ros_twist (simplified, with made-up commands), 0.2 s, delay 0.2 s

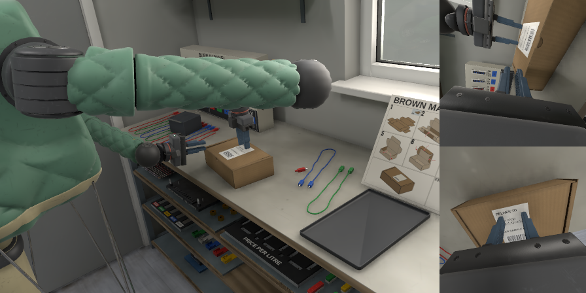R 741 16 96, 0 0 -100, -22 -98 0, 36. L 616 109 112, 97 -21 -14, -14 3 -99, 13. Base. Camera -111 -1029 699, 53 75 -41, 77 -62 -13

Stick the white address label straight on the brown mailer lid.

right_twist: {linear: {x: -0.017, y: 0.003, z: -0.060}, angular: {x: 0.00, y: 0.00, z: 0.00}}
right_gripper: {position: 0.036}
left_twist: {linear: {x: -0.005, y: 0.005, z: 0.001}, angular: {x: 0.00, y: 0.00, z: 0.00}}
left_gripper: {position: 0.013}
cmd_vel: {linear: {x: 0.000, y: 0.000}, angular: {z: 0.00}}
